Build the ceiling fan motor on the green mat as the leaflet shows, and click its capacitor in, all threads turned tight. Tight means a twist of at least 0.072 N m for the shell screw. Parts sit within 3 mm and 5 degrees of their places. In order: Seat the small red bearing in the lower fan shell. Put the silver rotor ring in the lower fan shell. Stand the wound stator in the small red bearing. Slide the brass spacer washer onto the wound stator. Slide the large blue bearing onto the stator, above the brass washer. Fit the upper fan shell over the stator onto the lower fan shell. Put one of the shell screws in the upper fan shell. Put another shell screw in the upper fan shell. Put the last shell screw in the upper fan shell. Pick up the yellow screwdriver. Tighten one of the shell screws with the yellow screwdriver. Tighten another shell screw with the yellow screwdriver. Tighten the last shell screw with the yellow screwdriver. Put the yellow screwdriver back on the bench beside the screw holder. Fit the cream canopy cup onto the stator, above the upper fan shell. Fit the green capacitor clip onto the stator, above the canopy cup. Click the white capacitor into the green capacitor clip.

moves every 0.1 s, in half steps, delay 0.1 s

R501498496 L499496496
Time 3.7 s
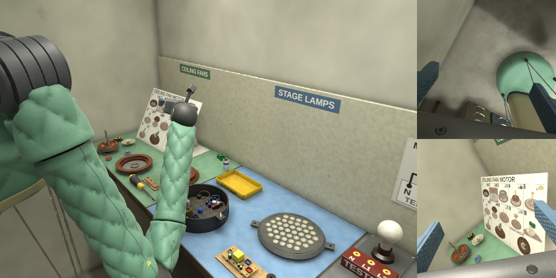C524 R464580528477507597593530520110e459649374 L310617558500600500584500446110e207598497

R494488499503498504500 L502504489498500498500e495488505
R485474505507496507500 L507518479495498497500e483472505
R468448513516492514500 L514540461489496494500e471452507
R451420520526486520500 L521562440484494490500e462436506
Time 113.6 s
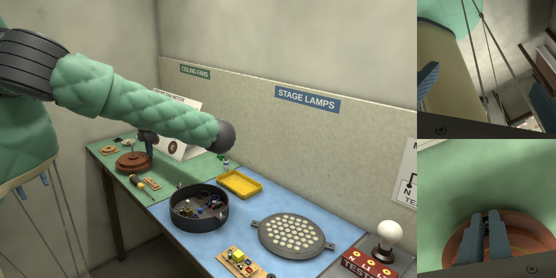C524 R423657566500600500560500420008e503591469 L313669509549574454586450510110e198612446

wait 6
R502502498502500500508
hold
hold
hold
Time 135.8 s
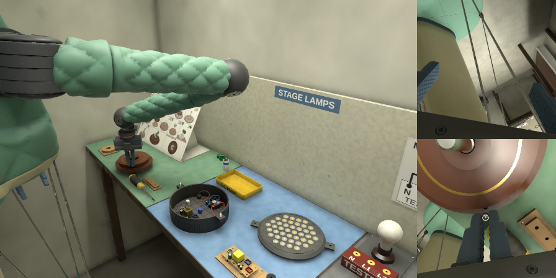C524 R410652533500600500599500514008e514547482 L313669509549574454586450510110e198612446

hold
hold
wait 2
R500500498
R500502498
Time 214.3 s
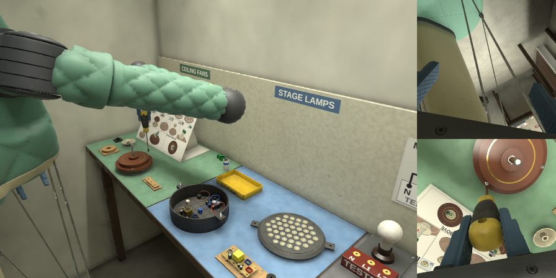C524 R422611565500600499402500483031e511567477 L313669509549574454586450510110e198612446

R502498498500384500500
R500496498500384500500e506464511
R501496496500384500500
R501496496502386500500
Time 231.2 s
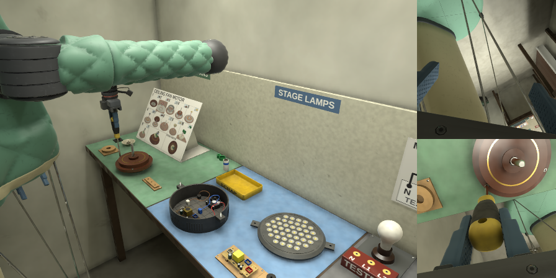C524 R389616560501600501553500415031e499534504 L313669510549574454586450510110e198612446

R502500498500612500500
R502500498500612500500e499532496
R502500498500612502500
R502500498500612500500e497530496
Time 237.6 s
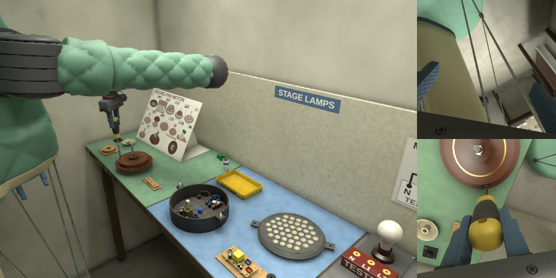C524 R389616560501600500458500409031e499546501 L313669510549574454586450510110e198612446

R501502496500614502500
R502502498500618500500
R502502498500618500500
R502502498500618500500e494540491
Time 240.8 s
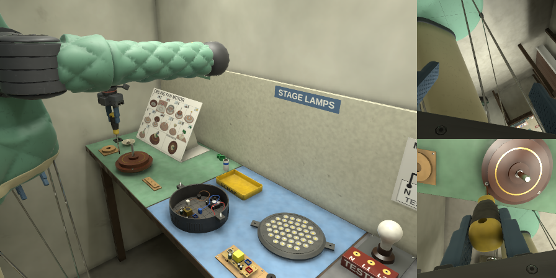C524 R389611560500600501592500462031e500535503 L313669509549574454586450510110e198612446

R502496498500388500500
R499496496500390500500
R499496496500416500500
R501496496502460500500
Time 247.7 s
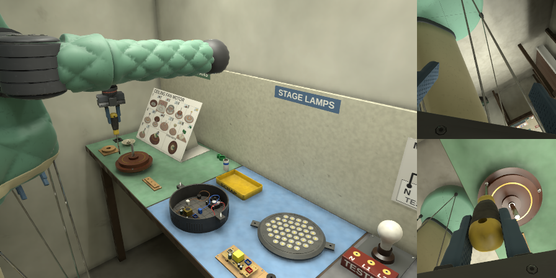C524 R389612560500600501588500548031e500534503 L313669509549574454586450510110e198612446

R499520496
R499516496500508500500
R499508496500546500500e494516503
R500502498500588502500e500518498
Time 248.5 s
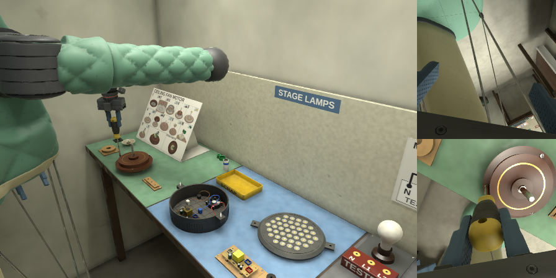C524 R389617560500600501597500477031e499541502 L313669509549574454586450510110e198612446

R501500496500618502500
R501500496502616502500e499536492
R501500496500614500500
R500500498500614500500
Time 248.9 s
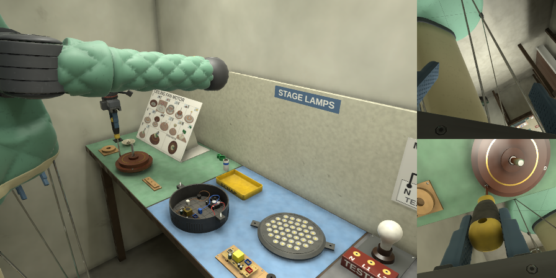C524 R389617560501600500547500412031e499548500 L313669510549574454586450510110e198612446

R500500498500616500500
R502500498500616502500e494538491
R502502498500618502500
R502502498500614502500
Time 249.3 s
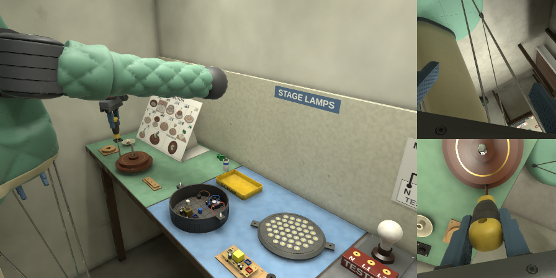C524 R389617560501600499465500406031e498555499 L313669510549574454586450510110e198612446

R501502496502618500500
R502502498500616500500e494542489
R502502498500616502500
R502502498500616500500
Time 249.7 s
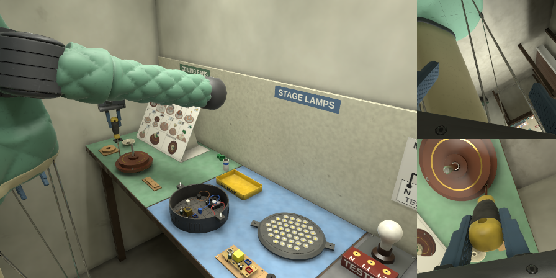C524 R389617560500600499407500462031e497564497 L313669509549574454586450510110e198612446

R502502498500616500500
R502502498500618500500e490548485
R501502496502616500500
R501502496502616500500
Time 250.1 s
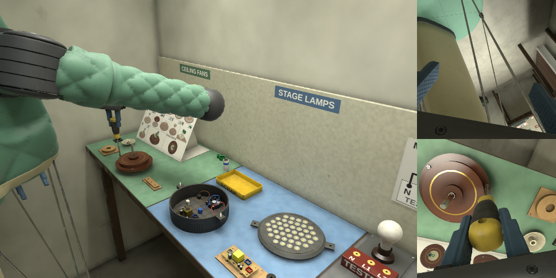C524 R389617560500600499410500544031e495573494 L313669510549574454586450510110e198612446

R501500496500610500500e483550484
R502490498500572502500
R502476498500528502500e506478509
R502474498500476500500e518436523
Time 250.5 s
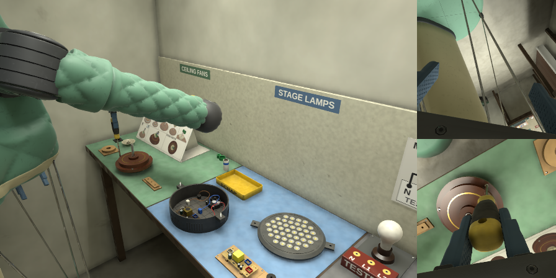C524 R389617560499600500462500593031e493582491 L313669510549574454586450510110e198612446

R502482498500442500500e518434521
R499492496500426500500e508458515
R499492496500410500500e506464513
R501490496500396500500e506460515
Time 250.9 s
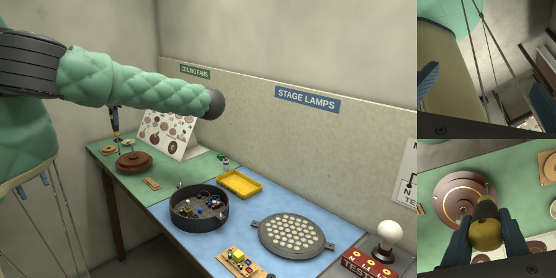C524 R389613560499600499435500576031e496571494 L313669510549574454586450510110e198612446

R502490498500386500500e506456515
R501492496500384500500e506458513
R502490498500382500500e504458514
R499490496500386500500e502462514
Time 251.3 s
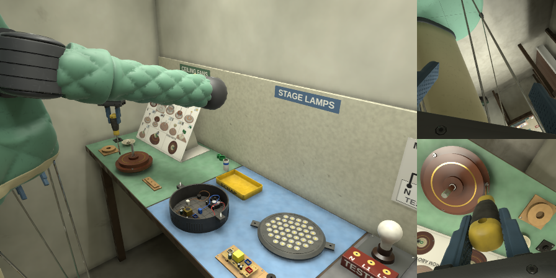C524 R390612560500600499400500506031e498562497 L313669510549574454586450510110e198612446

R500492498500388500500e504464512
R499494496500384500500e500466512
R502496498500386500500
R501498496500386500500
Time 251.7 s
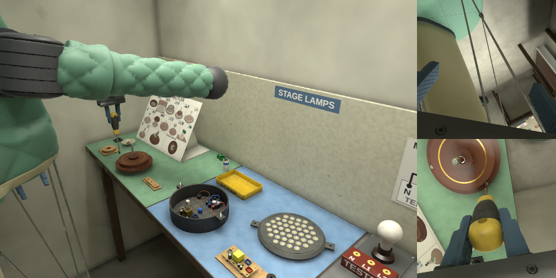C524 R389611560501600499429500430031e499553499 L313669510549574454586450510110e198612446

R502496498500384500500e502464510
R501496496500384500500
R500496498500384502500
R499498496500386500500
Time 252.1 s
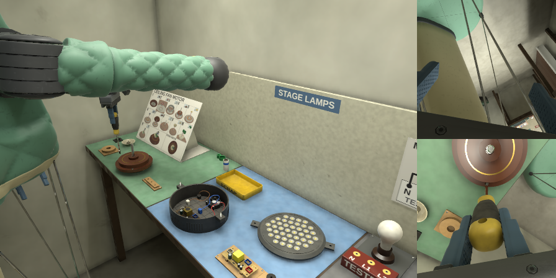C524 R390611560501600500504500400031e499546501 L313669510549574454586450510110e198612446

R502496498502384500500e497470509
R501496496502386500500
R502496498500384502500
R502496498500384500500
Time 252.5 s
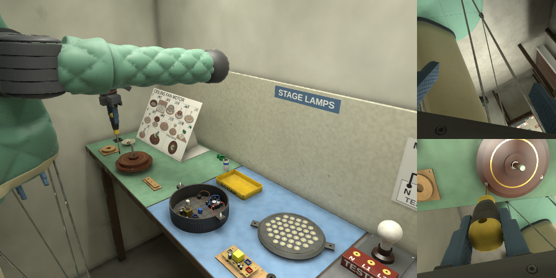C524 R389611560501600501577500436031e500541502 L313669510549574454586450510110e198612446

R500496498500386500500e495474509
R499496496500386500500
R501496496500388500500
R501498496500424500500
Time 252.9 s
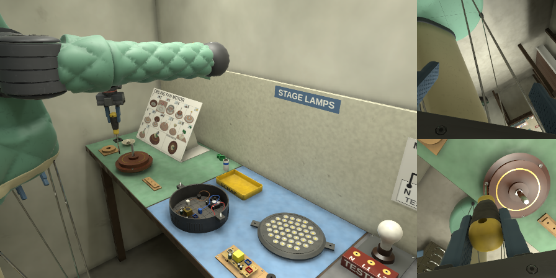C524 R389611560500600501599500515031e500535503 L313669510549574454586450510110e198612446

R502496498500466500500
hold
hold
R499502496
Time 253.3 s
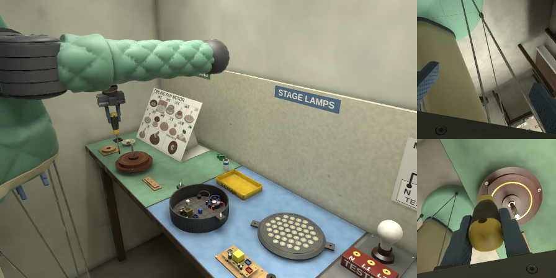C524 R390611560500600501588500548031e500534503 L313669509549574454586450510110e198612446

R499506496
R502514498
R502520498
R501522496
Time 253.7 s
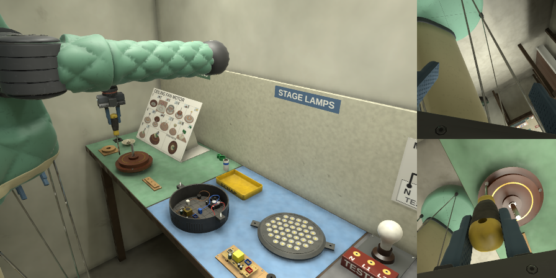C524 R389613560500600501588500547031e500535503 L313669510549574454586450510110e198612446

R499518496502506500500
R500508498502546500500e498516500
R499500496500588500500e496520501
R502502498500610502500
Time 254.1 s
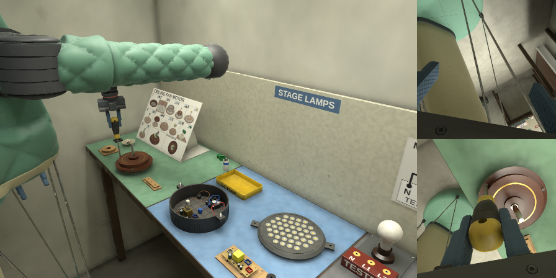C524 R389617560500600501594500535031e499538503 L313669509549574454586450510110e198612446

R502502498500618502500
R502502498500616502500
R499502496500616500500e497532496
R500502498500614500500
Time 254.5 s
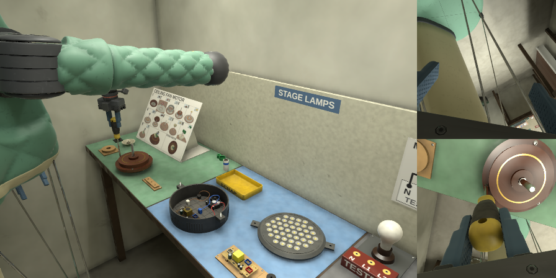C524 R390617560501600501590500456031e499544501 L313669509549574454586450510110e198612446

R500502498500616500500
R502502498500616502500
R501502496502616502500e496540490
R501502496500616500500
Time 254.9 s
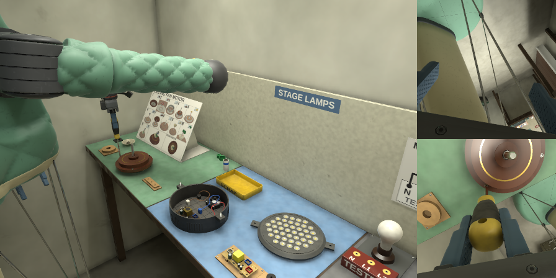C524 R389617560501600500528499404031e499551500 L313669510549574454586450510110e198612446

R502502498500618500500
R502502498500616502500
R502502498500616500500e496542488
R502502498500616500500
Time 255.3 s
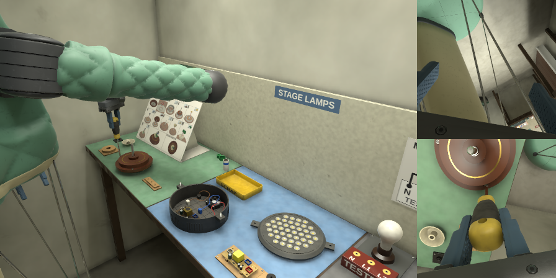C524 R389617560501600499447500415031e498559498 L313669510549574454586450510110e198612446

R502502498500614500500
R501502496500616500500e492544487
R503502495500618502500
R503502495500616502500
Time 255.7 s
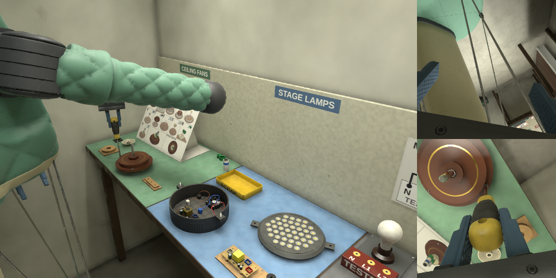C524 R389617560500600499401500483031e497567496 L313669510549574454586450510110e198612446

R502502498500616500500
R502502498500618500500e484548488
R502502498500618500500
R501500496500612502500e486544486
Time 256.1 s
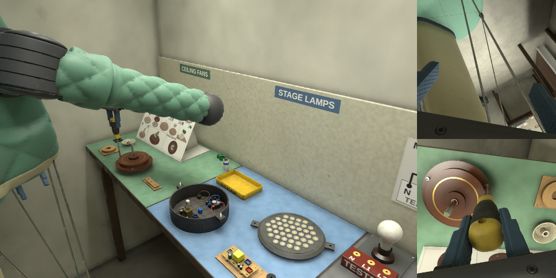C524 R389617560499600499421500561031e495577493 L313669509549574454586450510110e198612446

R501490496500572500500e496508499
R501478496500526500500e510464513
R502474498500464500500e515444520
R500482498500416500500e515448518
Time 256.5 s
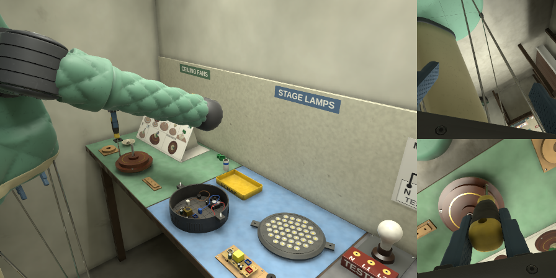C524 R390615560499600500463500593031e494578492 L313669510549574454586450510110e198612446

R499488496500390500500e511452517
R501490496500384500500e509452517
R502492498500386500500e508456515
R502490498500384500500e506456515
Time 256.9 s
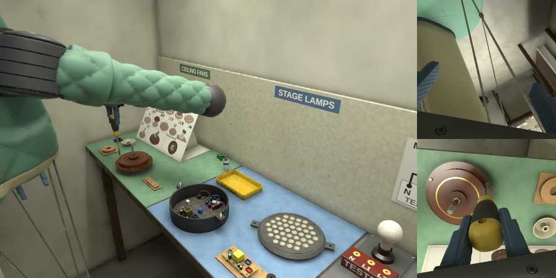C524 R389613560500600499412500547031e497568495 L313669510549574454586450510110e198612446

R500490498500386500500e504460514
R499490496500384500500e502460514
R499492496500384500500e500462514
R501494496500386500500e502464512
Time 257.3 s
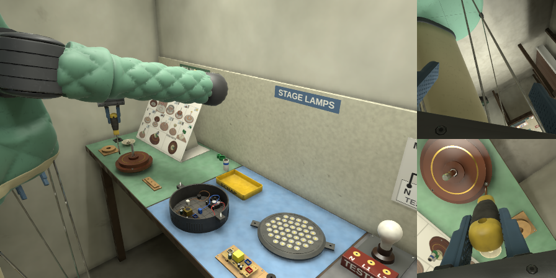C524 R389612560500600499406500465031e498558498 L313669510549574454586450510110e198612446

R502496498500386500500
R502498498500388500500
R500496498500384500500
R501496496500384500500e500466510
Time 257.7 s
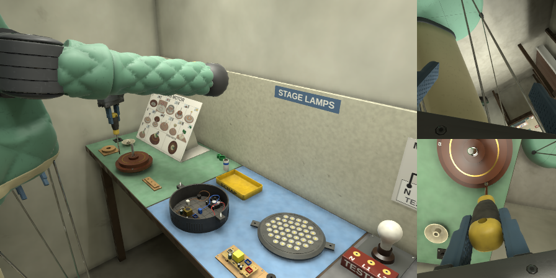C524 R389612560501600499463500407031e499551500 L313669509549574454586450510110e198612446

R501496496502386500500
R501496496502384500500
R500496498500386500500
R500496498500386500500e497470509
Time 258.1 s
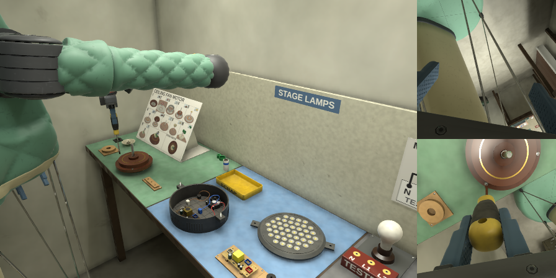C524 R389612560501600501545500411031e500545501 L313669510549574454586450510110e198612446

R502498498500384500500
R502496498500386500500
R501498496500384500500
R499496496500384502500e497474507
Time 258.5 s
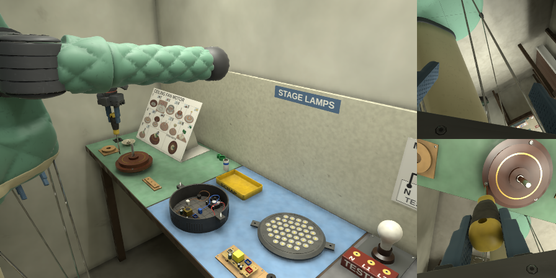C524 R390612560501600501596500473031e500539502 L313669510549574454586450510110e198612446

R501496496500390500500
R502496498500424500500
R500496498500468500500
hold
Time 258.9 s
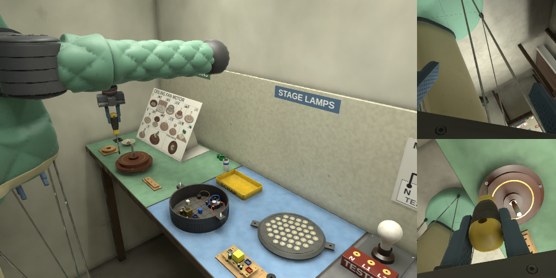C524 R389612560500600501589500545031e500534503 L313669509549574454586450510110e198612446

hold
R501502496
R501506496
R502514498
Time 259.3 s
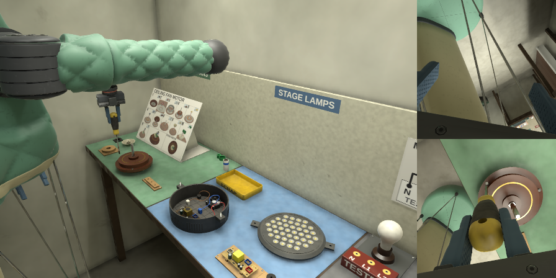C524 R389612560500600501588500548031e500534503 L313669510549574454586450510110e198612446

R502520498
R499522496
R499516496502506500500
R500508498502544500500
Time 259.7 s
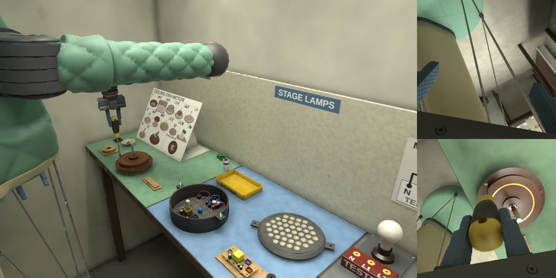C524 R390616560500600501588500547031e499536503 L313669510549574454586450510110e198612446

R499502496500586502500
R502500498500606502500e497530496
R502500498500614502500
R500502498500612502500
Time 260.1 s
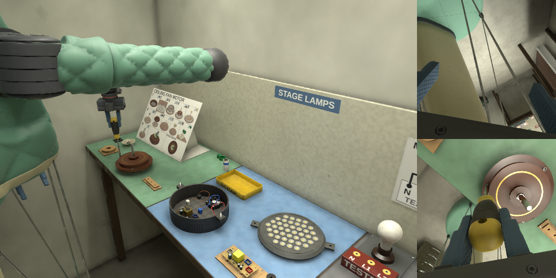C524 R389617560501600501600499499031e499541502 L313669509549574454586450510110e198612446

R499502496500614500500
R499502496500616502500e497534494
R502502498500618502500
R502502498500618502500
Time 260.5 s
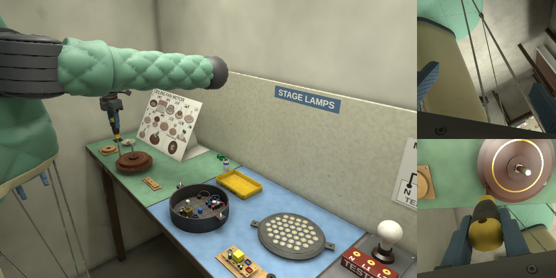C524 R389617560501600501568500426031e499547501 L313669510549574454586450510110e198612446

R500502498500616502500
R500502498500618502500
R502502498500618502500e492542491
R501502496500618502500
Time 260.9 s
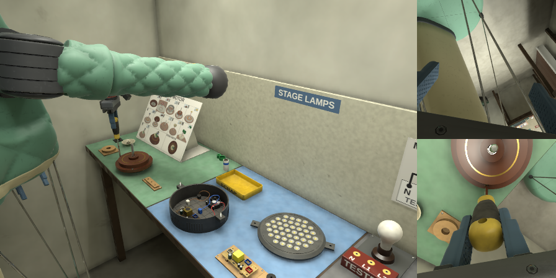C524 R389617560501600499489500401031e498555499 L313669509549574454586450510110e198612446

R501502496500620502500
R501502496500618502500
R502502498500620502500e492546487
R502502498500618502500
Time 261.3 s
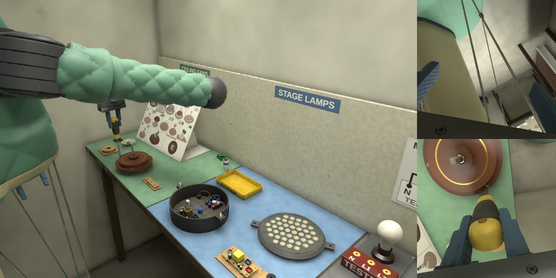C524 R389617560501600499418500443031e498564497 L313669510549574454586450510110e198612446

R502502498500618502500
R502502498500586502500
R502502498500540502500
hold
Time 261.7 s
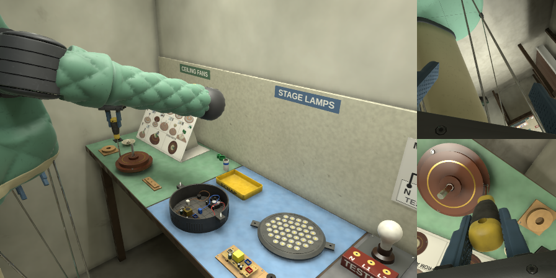C524 R389617560500600499401500515031e496572494 L313669509549574454586450510110e198612446

hold
R501502496500492500500
R501502496500482500500
R501502496500484500500
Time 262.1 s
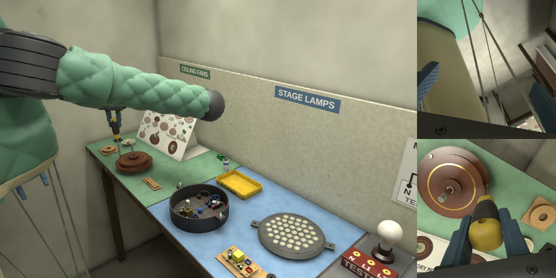C524 R389617560500600499401500517031e496572494 L313669509549574454586450510110e198612446

hold
R502500498
R502496498
R501488496
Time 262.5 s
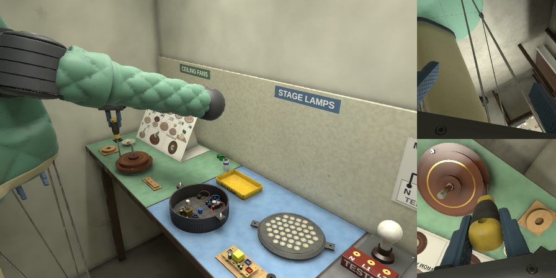C524 R389617560500600499400500510031e496572494 L313669509549574454586450510110e198612446

R501478496e503486506
R501468496e503480508
R502464498
R500468498
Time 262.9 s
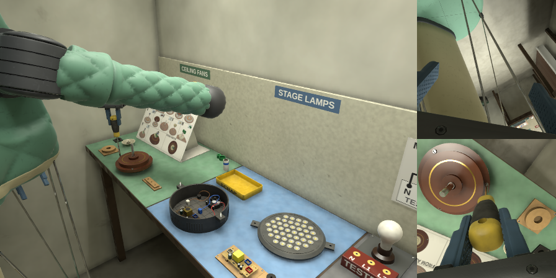C524 R390614560500600499400500510031e497569495 L313669510549574454586450510110e198612446

R499476496
hold
R502494498
hold
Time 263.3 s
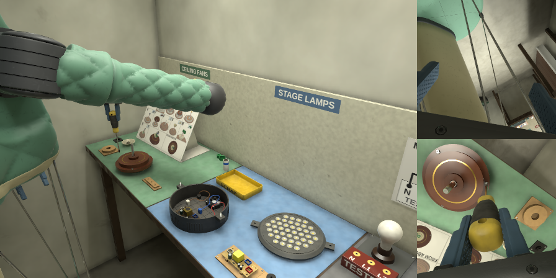C524 R389609560500600499400500510031e497567496 L313669509549574454586450510110e198612446

hold
R508494485498496500508
R516490471496492501500
R530484449494484499500
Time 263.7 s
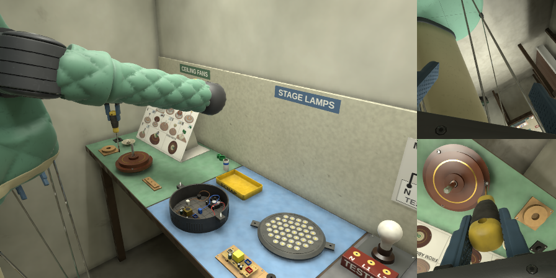C524 R390609559500600498400500509031e497567495 L313669510549574454586450510110e198612446

R541480427490478500500
R551482413488472498500
R554488406486470498500e550452456
R554492406483470497500e554434457
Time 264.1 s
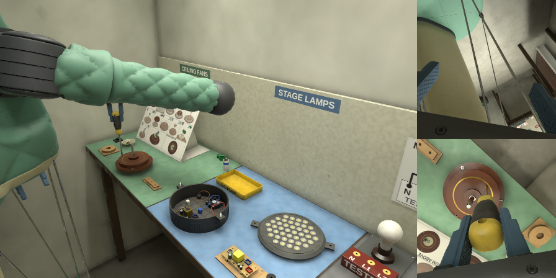C524 R398606546501600492400501494032e505564487 L313669509549574454586450510110e198612446

R556494406483470497500e549452450
R554498406485470496500e543476442
R556502406485470496500e544460444
R556508408485472496500e540444449
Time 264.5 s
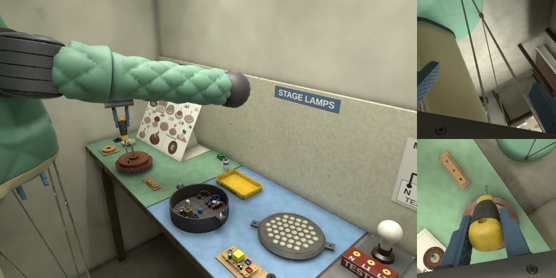C524 R409605527506598483404501472032e516555476 L313669510549574454586450510110e198612446

R553516413485474496500e534464448
R551530415487472494500e530488445
R550542419487474494500
R547550428489476494500
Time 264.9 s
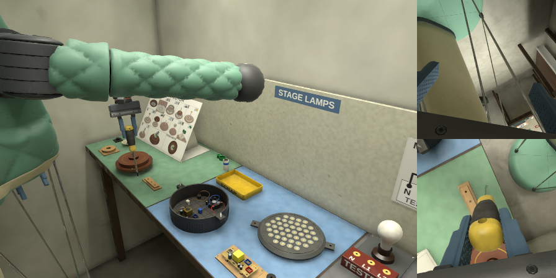C524 R421610509514596475412500453032e524547464 L313669509549574454586450510110e198612446

R540556433491480495500
R530554449493484495500
R522550462495488497500
R511534482498494498500
